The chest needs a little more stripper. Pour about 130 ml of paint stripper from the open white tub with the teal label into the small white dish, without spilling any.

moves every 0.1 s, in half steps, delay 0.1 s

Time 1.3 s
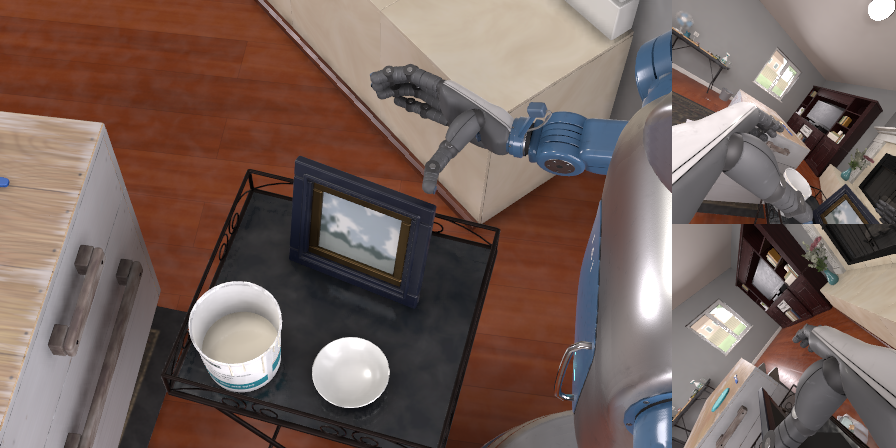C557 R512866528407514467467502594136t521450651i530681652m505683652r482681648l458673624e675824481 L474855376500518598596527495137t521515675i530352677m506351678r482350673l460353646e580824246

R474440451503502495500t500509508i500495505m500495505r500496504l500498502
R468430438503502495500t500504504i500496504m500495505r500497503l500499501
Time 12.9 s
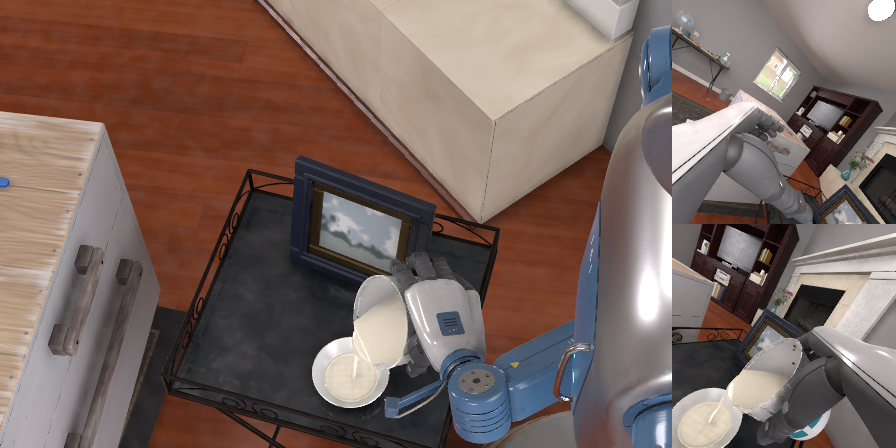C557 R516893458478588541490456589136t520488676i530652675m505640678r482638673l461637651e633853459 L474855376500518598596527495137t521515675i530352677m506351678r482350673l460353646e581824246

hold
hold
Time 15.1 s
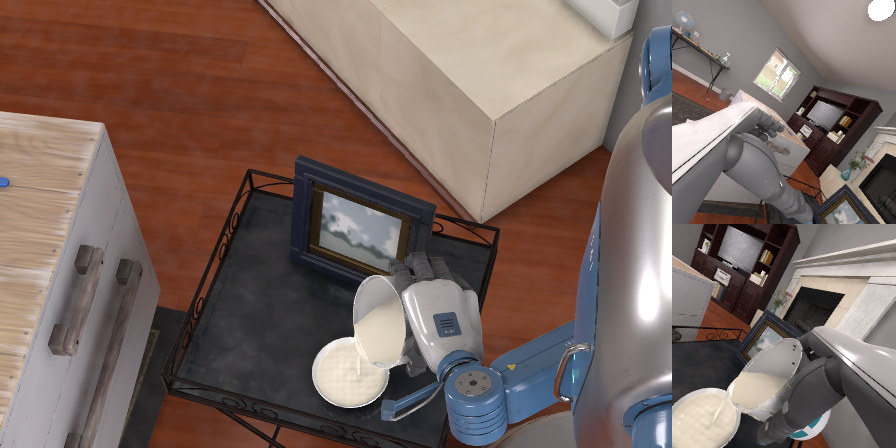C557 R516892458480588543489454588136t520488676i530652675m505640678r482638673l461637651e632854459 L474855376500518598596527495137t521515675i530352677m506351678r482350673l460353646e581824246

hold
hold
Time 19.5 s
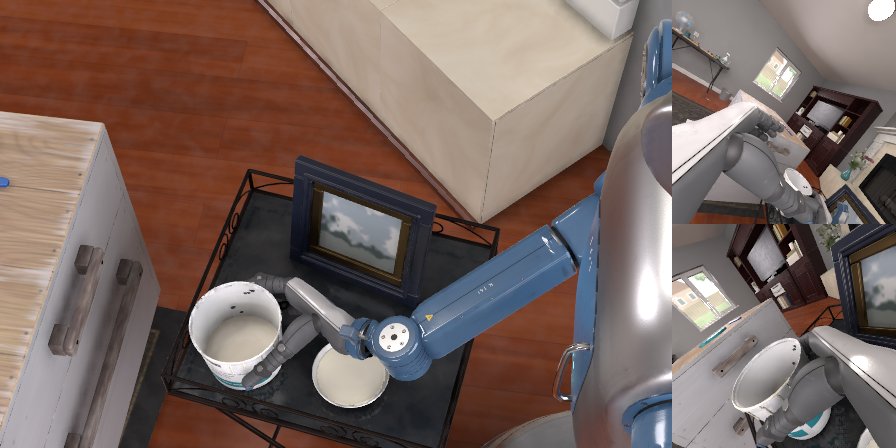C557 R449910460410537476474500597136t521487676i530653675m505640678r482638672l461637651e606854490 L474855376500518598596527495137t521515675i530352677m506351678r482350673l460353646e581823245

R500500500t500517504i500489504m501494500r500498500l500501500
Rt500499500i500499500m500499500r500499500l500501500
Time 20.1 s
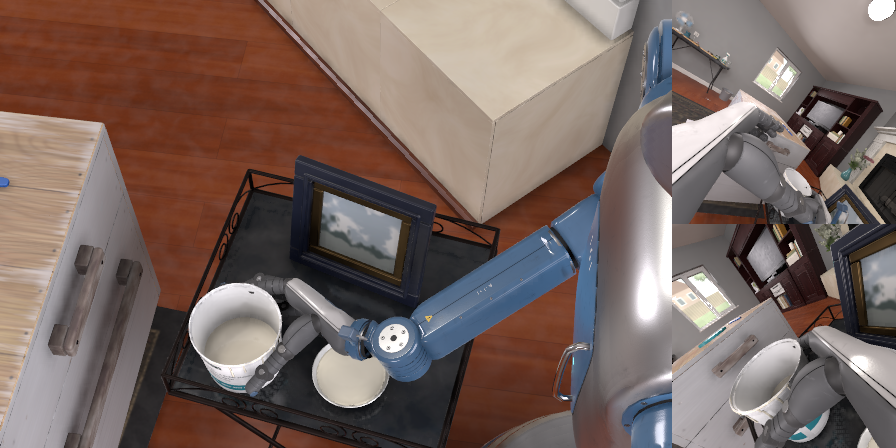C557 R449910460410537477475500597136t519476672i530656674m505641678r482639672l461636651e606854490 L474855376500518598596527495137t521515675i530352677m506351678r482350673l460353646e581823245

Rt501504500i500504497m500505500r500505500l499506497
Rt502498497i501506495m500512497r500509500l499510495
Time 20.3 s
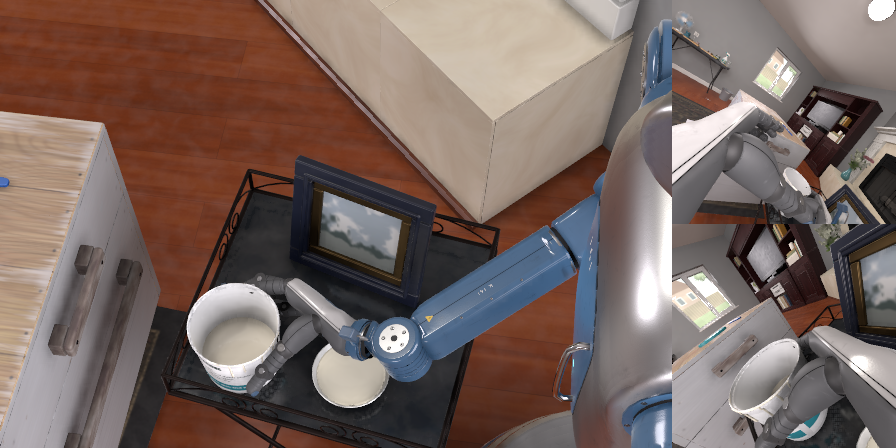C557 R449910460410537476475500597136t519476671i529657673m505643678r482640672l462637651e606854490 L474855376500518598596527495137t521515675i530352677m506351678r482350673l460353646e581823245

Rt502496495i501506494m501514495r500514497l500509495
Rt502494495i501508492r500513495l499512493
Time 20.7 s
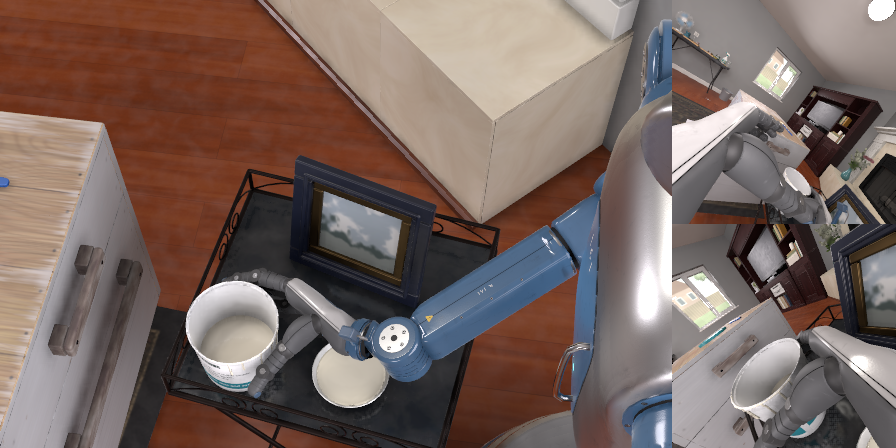C557 R449910460410538477475500597136t522470668i530665666m506657673r482656669l461647646e606854490 L475855376500518598596527495137t521515675i530352677m506351678r482350673l460353646e581823245

Rt495504502i500493505l499506496
Rt494508504l499504497
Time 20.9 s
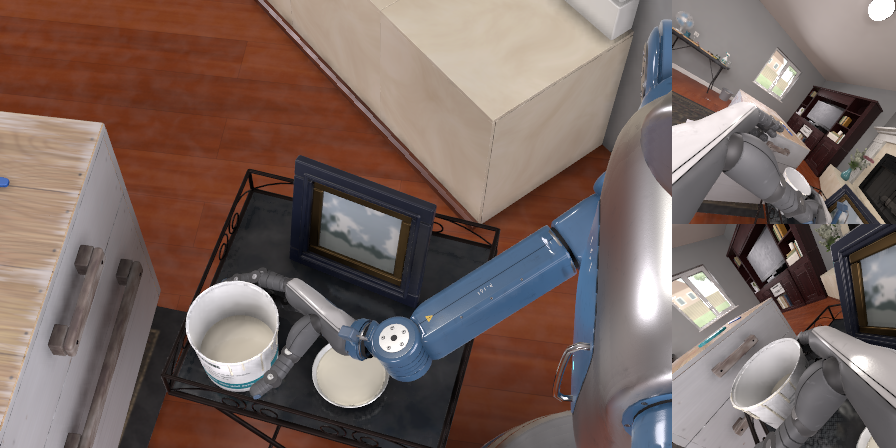C557 R449910460410538477475500597136t521467665i530661669m506658673r482658668l461652642e606854490 L474855376500518598596527495137t521515675i530352677m506351678r482350673l460353646e581823245

Rt500507504
Rt504503502i500499501
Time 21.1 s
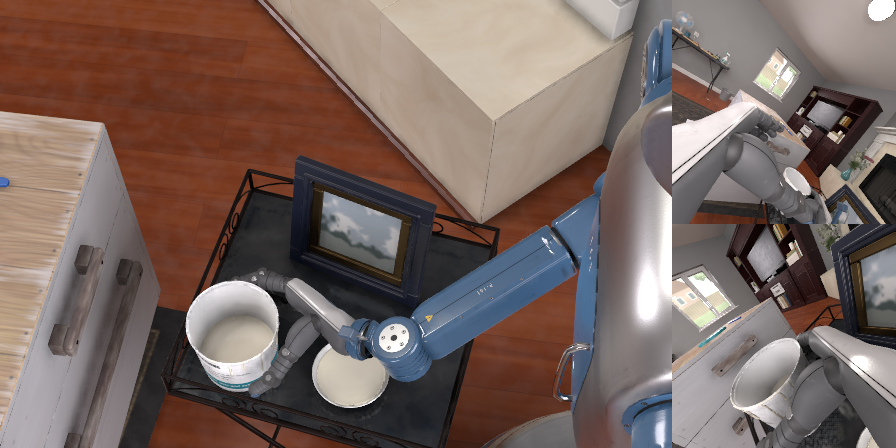C557 R449910460410538477475500597136t517474669i530658671m506658673r482659668l460655641e606854490 L474855376500518598596527495137t521515675i530352677m506351678r482350673l460353646e581823245

hold
hold
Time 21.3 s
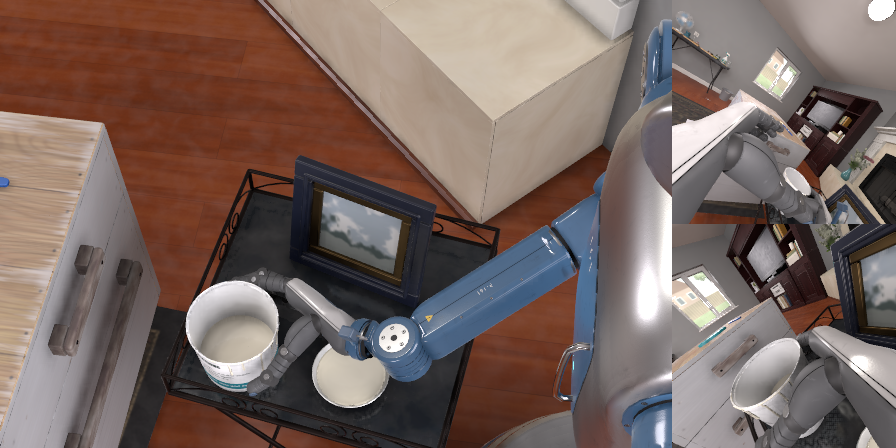C557 R449910460410538477475500597136t520475670i530658671m506658673r482659668l460655640e606854490 L474855376500518598596527495137t521515675i530352677m506351678r482350673l460353646e581823245

R505496503t501496497i500503497m500504497r501504497l500504497
R511492505t502493495i500507494m500507494r501507495l500507495
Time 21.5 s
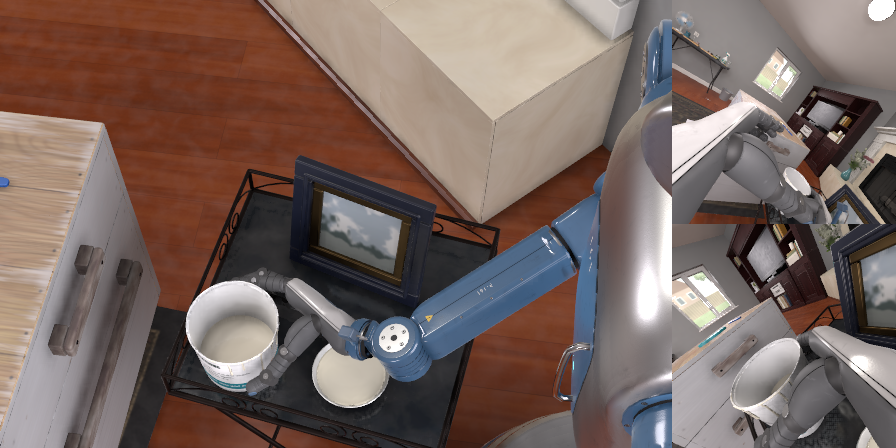C557 R449910460410538477475500597136t521476670i530658672m506658673r482659668l460656640e606854490 L474855376500518598596527495137t521515675i530352677m506351678r482350673l460353646e581823245

R524486507t500490494i500510492m500510492r500508493l500509492
R540478511t498493496m500508494r500508494l500507494
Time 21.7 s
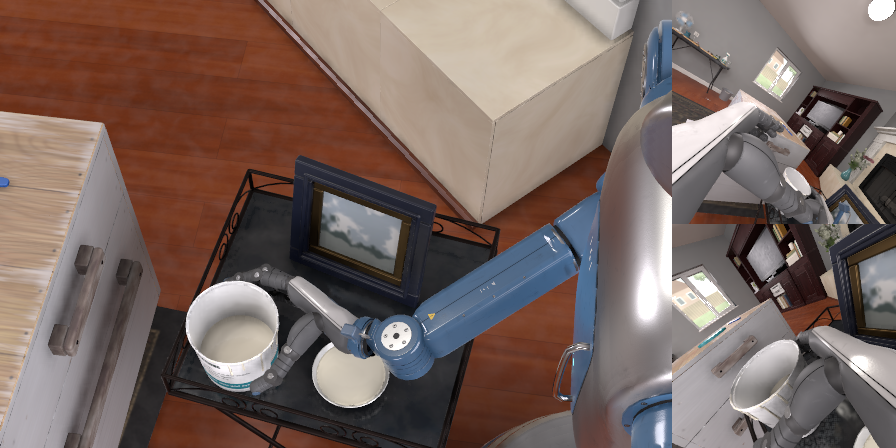C557 R451909461410538477475500597136t523470667i530663667m506663669r483664664l460661636e607854490 L474855376500518598596527495137t521515675i530352677m506351678r482350673l460353646e581823245

R554466515t499495497i500504497
R567454517
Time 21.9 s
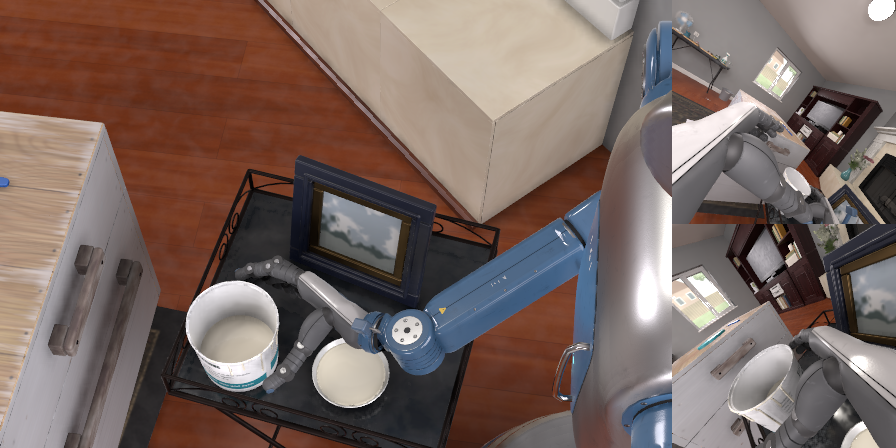C557 R456907462411538477475500597136t521465664i530668664m506669665r482669660l460666631e611853492 L474855376500518598596527495137t521515675i530352677m506351678r482350673l460353646e581823245

R570444520e576474525
R564432518e580474511
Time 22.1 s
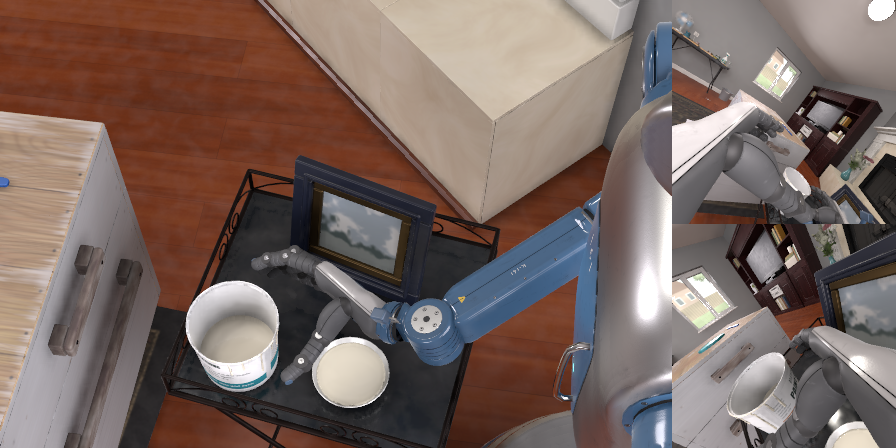C557 R461903463411538477475500597136t522464663i530668663m506669664r482670659l460667631e618850496 L475855376500518598596527495137t521515675i530352677m506351678r482350673l460353646e581823245

R552420515
R538410511
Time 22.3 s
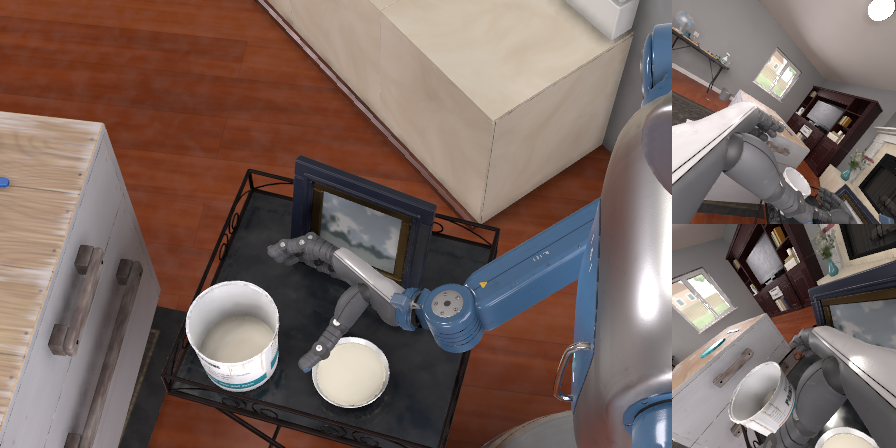C557 R470894466411539476474500597136t522464663i530668663m506670664r482670659l460666631e627847497 L475855376500518598596527495137t521515675i530352677m506351678r482350673l460353646e581823245

R525412508e530478528
R516424505e517484527
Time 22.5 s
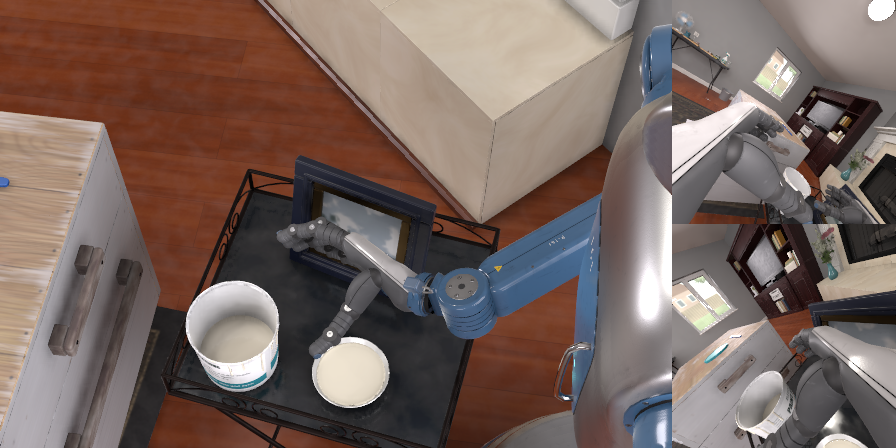C557 R473886467411539476474500597136t522464663i530668663m506670664r482670659l460666631e633844500 L475855376500518598596527495137t521515675i530352677m506351678r482350673l460353646e581823246

R510442504
R504460500
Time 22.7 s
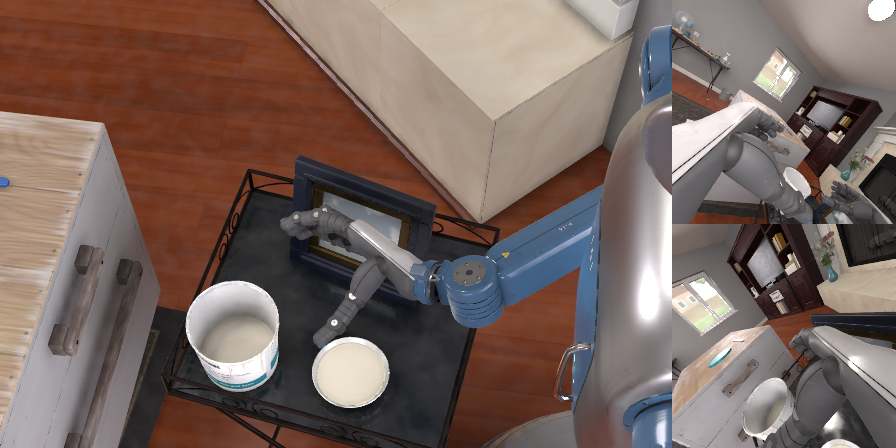C557 R475878467411539477475500597136t522464663i530668663m506670664r482670659l460666631e635842503 L475855376500518598596527495137t521515675i530352677m506351678r482350673l460353646e581824246

R502478501
hold
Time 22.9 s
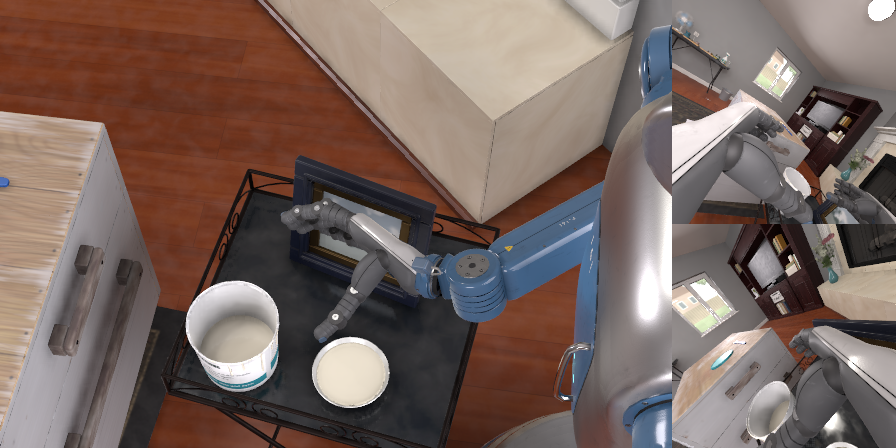C557 R476873467411538477475500597136t522464663i530668663m506670664r482670659l460666631e635842504 L474855376500518598596527495137t521515675i530352677m506351678r482350673l460353646e581824245

R500496500
hold
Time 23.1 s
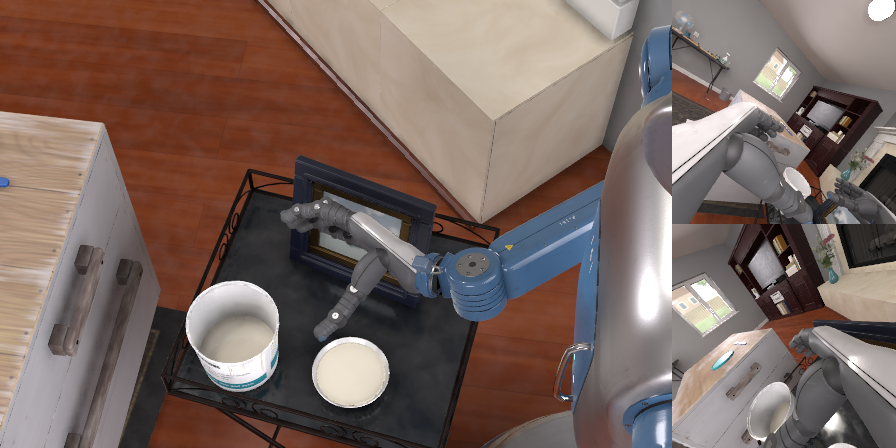C557 R476873467411538477474500597136t522464663i530668663m506670664r482670659l460666631e636842504 L474855376500518598596527495137t521515675i530352677m506351678r482350673l460353646e581824245

hold
hold
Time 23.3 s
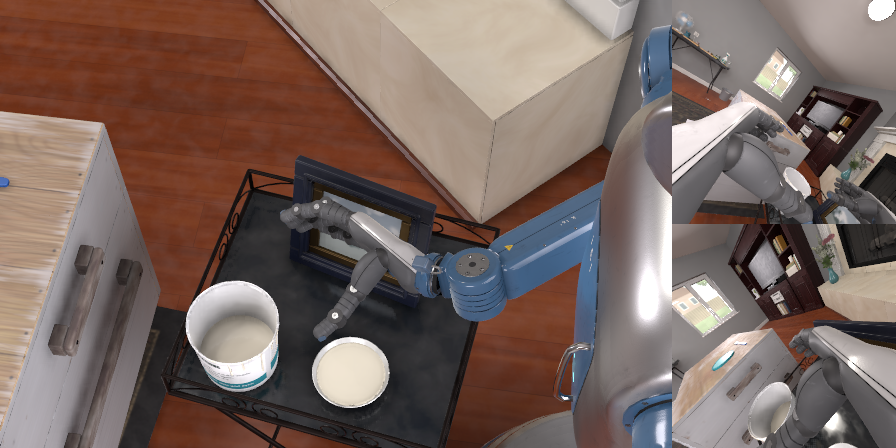C557 R476873467410538476474500597136t522464663i530668663m506670664r482670659l460666631e636842504 L474855376500518598596527495137t521515675i530352677m506351678r482350673l460353646e581824245

hold
hold
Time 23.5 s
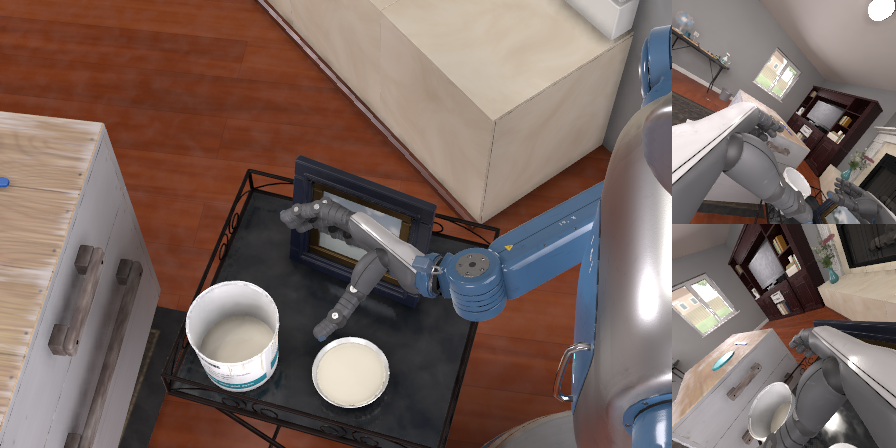C557 R476872467410538476474500597136t522464663i530668663m506670664r482670659l460666631e636842504 L475855376500518598596527495137t521515675i530352677m506351678r482350673l460353646e581824245

hold
hold
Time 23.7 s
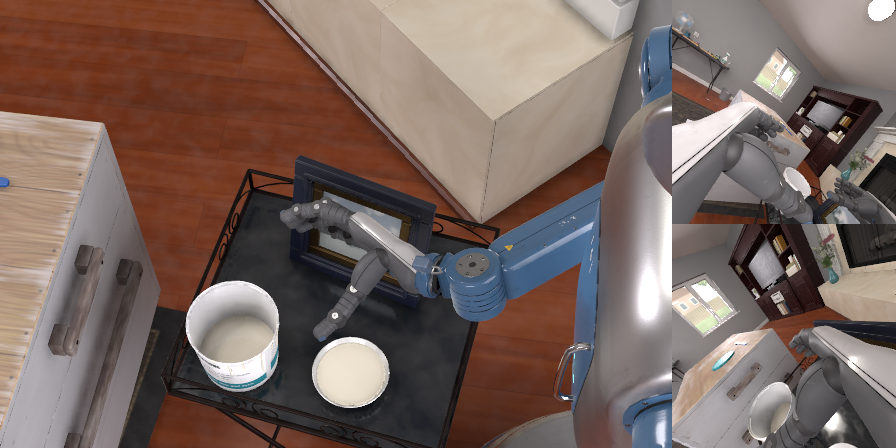C557 R476873467410538476474500597136t522464663i530668663m506670664r482670659l460666631e636842504 L475855376500518598596527495137t521515675i530352677m506351678r482350673l460353646e581824245

hold
hold
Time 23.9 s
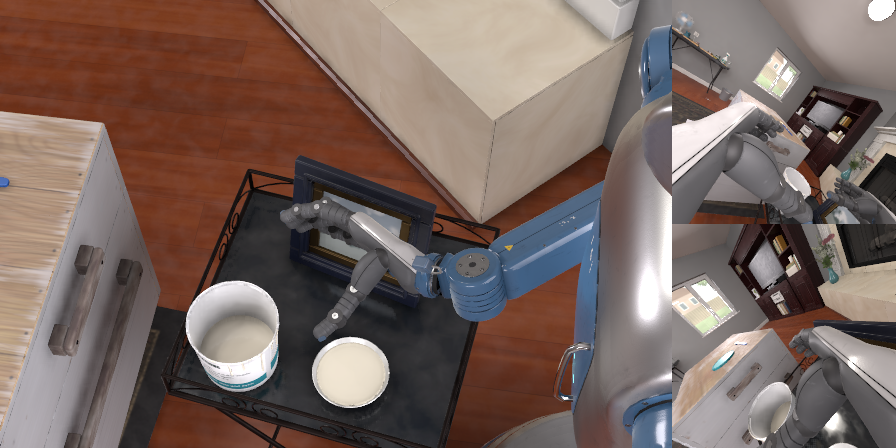C557 R476873467410538476474500597136t522464663i530668663m506670664r482670659l460666631e636842504 L475855376500518598596527495137t521515675i530352677m506351678r482350673l460353646e581824245

hold
hold
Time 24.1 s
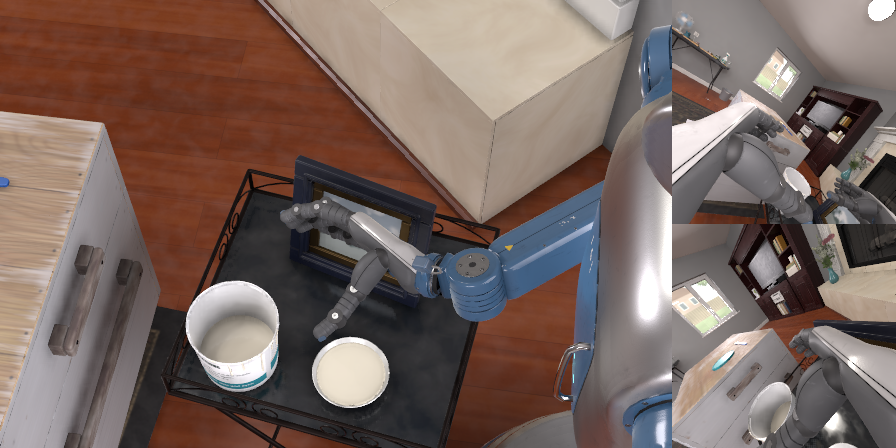C557 R476873467410538476474500597136t522464663i530668663m506670664r482670659l460666631e636842504 L475855376500518598596527495137t521515675i530352677m506351678r482350673l460353646e581824245

hold
hold
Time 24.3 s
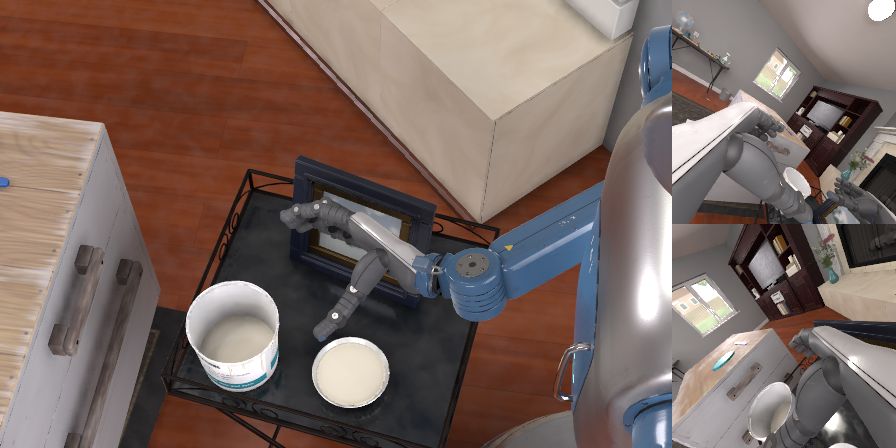C557 R476873467410538476474500597136t522464663i530668663m506670664r482670659l460666631e636842504 L475855376500518598596527495137t521515675i530352677m506351678r482350673l460353646e581824245

hold
hold
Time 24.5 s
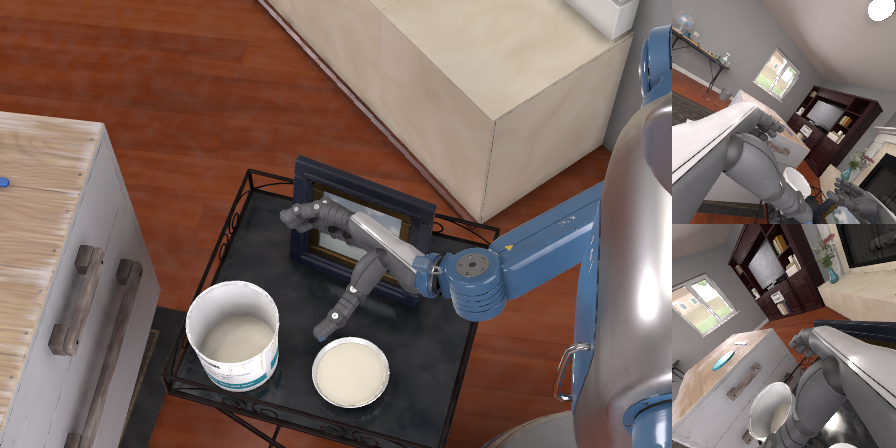C557 R476873467410538476474500597136t522464663i530668663m506670664r482670659l460666631e636842504 L475855376500518598596527495137t521515675i530352677m506351678r482350673l460353646e581824245

done
